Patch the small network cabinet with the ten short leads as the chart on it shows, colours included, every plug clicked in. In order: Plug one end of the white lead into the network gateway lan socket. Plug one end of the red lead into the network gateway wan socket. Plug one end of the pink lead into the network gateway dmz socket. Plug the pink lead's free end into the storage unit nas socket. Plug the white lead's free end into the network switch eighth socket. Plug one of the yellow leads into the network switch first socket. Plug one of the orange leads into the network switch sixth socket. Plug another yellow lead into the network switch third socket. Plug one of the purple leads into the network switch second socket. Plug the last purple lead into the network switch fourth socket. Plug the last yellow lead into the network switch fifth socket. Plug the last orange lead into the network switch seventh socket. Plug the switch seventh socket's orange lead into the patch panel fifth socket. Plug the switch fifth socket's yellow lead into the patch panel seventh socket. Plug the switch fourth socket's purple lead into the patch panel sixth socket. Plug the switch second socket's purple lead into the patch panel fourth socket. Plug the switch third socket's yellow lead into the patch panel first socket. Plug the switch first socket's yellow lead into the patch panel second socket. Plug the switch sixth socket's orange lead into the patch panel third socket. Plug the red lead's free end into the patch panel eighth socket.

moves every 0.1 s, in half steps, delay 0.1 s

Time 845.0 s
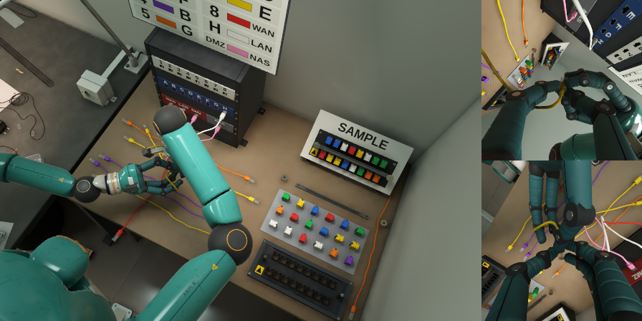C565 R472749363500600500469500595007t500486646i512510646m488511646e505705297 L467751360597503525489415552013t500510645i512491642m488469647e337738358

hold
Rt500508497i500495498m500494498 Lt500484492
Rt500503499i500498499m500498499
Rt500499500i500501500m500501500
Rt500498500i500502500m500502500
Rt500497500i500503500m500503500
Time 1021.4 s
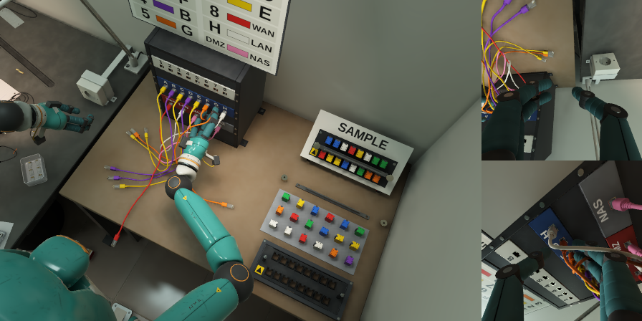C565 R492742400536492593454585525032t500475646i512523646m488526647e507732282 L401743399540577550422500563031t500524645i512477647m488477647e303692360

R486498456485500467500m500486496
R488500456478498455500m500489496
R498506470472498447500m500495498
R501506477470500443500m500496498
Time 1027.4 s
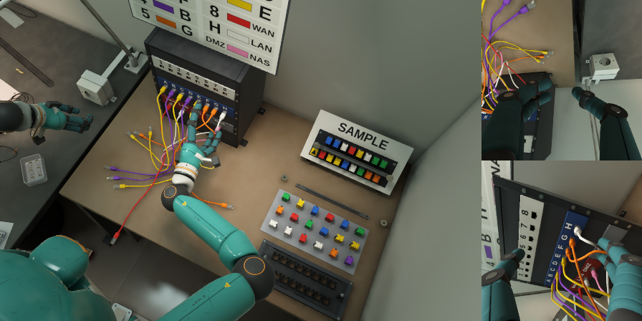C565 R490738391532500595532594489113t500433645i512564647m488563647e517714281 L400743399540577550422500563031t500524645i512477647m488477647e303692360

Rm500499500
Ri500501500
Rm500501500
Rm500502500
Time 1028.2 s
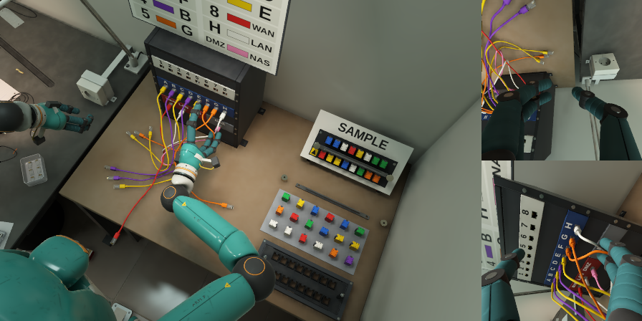C565 R489738389532500595532594489114t500433645i512566646m488564647e517714281 L400743399540577550422500563031t500524645i512477647m488477647e303692360

R496506479m500502499
R496506479m500503499
R496506479
R496504479m500504500
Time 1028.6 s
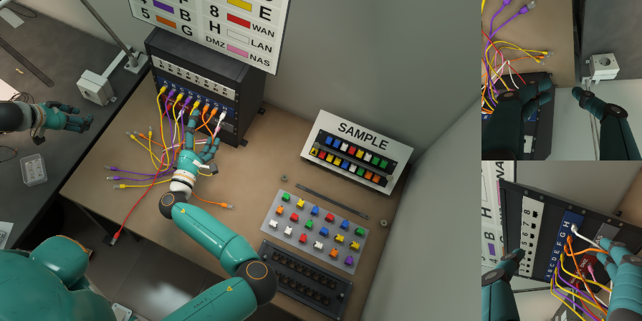C565 R488739385532500595532594489115t500433645i512566646m488564647e518715278 L400743399540577550422500563031t500524645i512477647m488477647e303692360

R497504481
R498502488m500503500
hold
hold
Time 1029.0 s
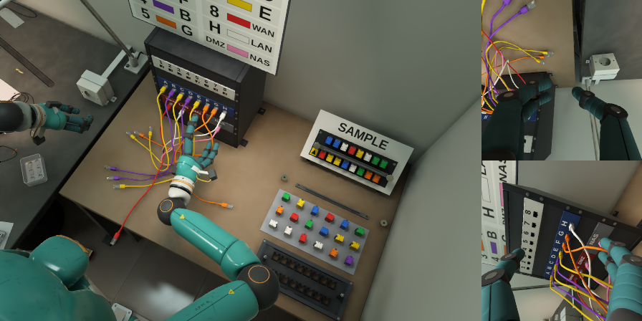C565 R488739382532500595533594489116t500433645i512566646m488566647e519715277 L400743399540577550422500563031t500524645i512477647m488477647e303692360

hold
Rm500501499
hold
Rm500501499
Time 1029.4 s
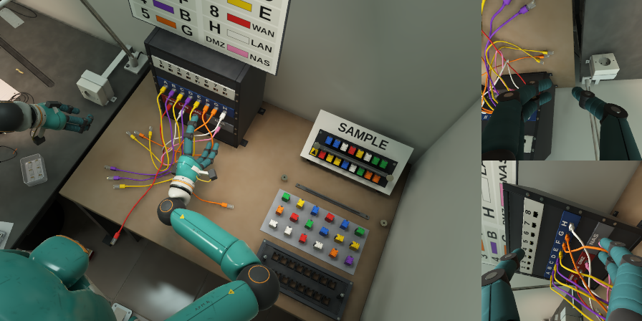C565 R488739382532500595533594489116t500433645i512566646m488566647e519715277 L400743399540577550422500563031t500524645i512477647m488477647e303692360

hold
hold
Rm500501500
hold
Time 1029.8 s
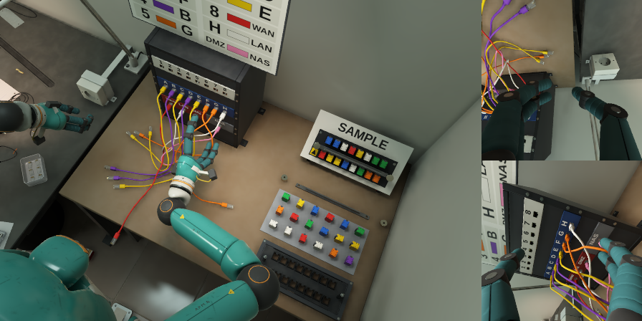C565 R488739382532500595532594489116t500433645i512566646m488566646e519715277 L400743399540577550422500563031t500524645i512477647m488477647e303692360

hold
hold
hold
hold
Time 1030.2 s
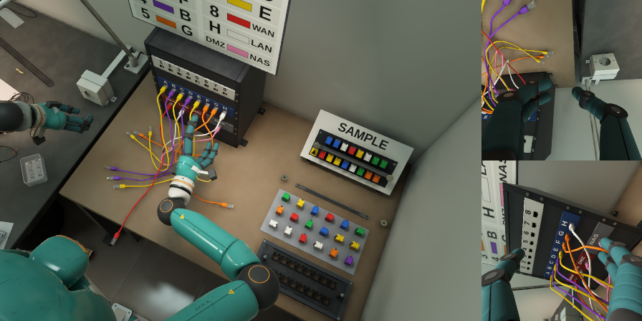C565 R488739382532500595532594489116t500433645i512566646m488566647e519715277 L400743399540577550422500563031t500524645i512477647m488477647e303692360

hold
R493502490491500505500
R486502482481500510500
R484500479477500512500
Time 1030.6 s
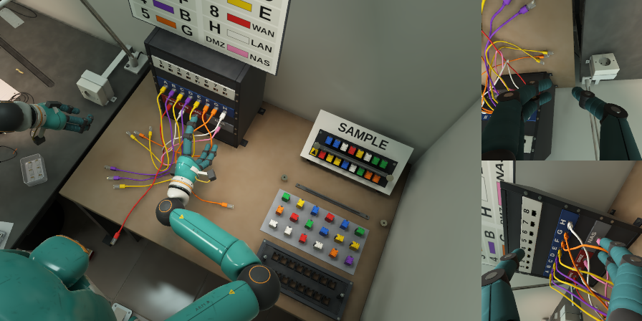C565 R487740381532505595530594485116t500433645i512566646m488566647e519715277 L400743399540577550422500563031t500524645i512477647m488477647e303692360

R484502479477500512500m500499500
R485502481477500512500e506468503
R485502481478500509500
R485502481478500509500
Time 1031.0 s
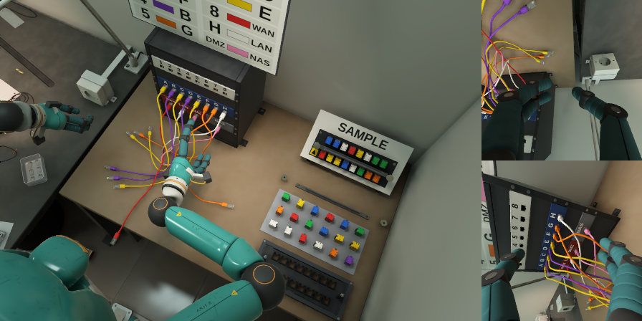C565 R483740376530524592522592469116t500433645i512566646m488565647e521709276 L400743399540577550422500563031t500524645i512477647m488477647e303692360

R485502481479500511500
R492500489486500507500
R498500496
hold
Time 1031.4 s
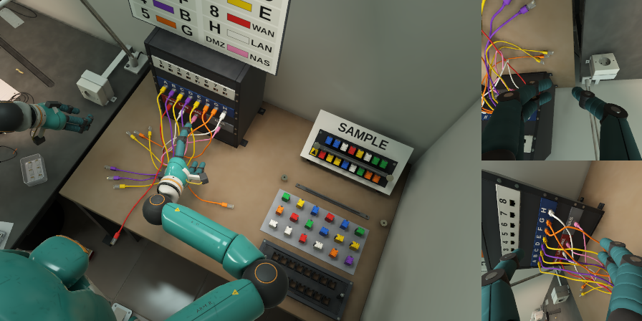C565 R481741373528537588516589457115t500433645i512566646m488565647e522704277 L400743399540577550422500563031t500524645i512477647m488477647e303692360

hold
hold
hold
R501500502
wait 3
R506504495499508516500t500509500i500491500m500491500
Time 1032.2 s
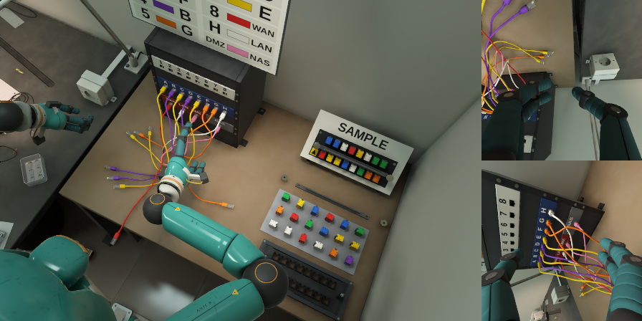C565 R481741373528537588516589457115t500433645i512566646m488565647e522704277 L400743399540577550422500563031t500524645i512477647m488477647e303692360

R512510489500518534500t500512500i500488500m500488500
R516514487500524547500t500511500i500488500m500488500
R517516484498528553500t500507500i500488500m500488500
R518516484497530556500t500505500i500488500m500488500
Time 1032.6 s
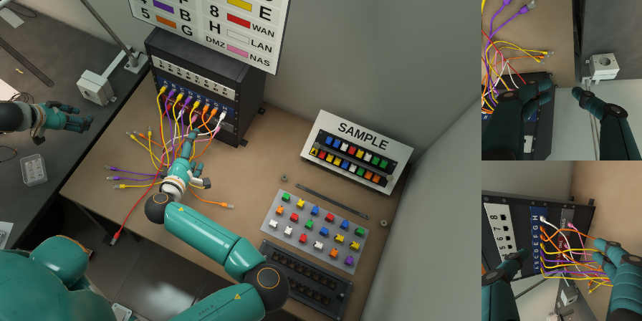C565 R484744371529545584486589457092t500444645i512554646m488553647e523707273 L400743399540577550422500563031t500524645i512477647m488477647e303692360

R520516483497532554500t500505500i500488500m500488500
R520516483497534551500t500506500i500488500m500488500
R518516484499536550500t500508500i500488500m500488500
R519516485499538550500t500509500i500488500m500488500
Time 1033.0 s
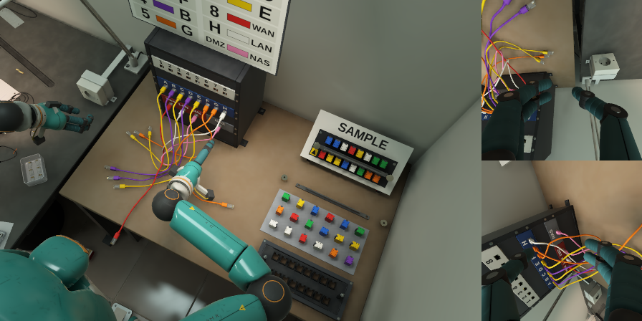C565 R487747367528557577447576463074t500449645i512541646m488541647e524711270 L400743399540577550422500563031t500524645i512477647m488477647e303692360

R519516485496538549500t500509500i500488500m500488500
R518516484496540547500t500509500i500489500m500490500
R518516484496544545500t500512500i500495500m500495500
R518516486498544544500t500512500i500496500m500496500
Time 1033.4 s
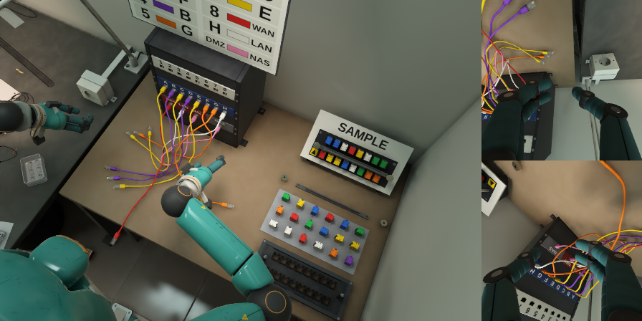C565 R491751363526568568414549483050t500460645i512527647m488527647e524715266 L400743399540577550422500563031t500524645i512477647m488477647e303692360

R519516485497544542500t500512500m500498500
R518516484495546541500t500507498i500492498m500492498
R518516484495548541500t500502500i500499500m500499500
R519518485495550539500t500507499i500495499m500495499
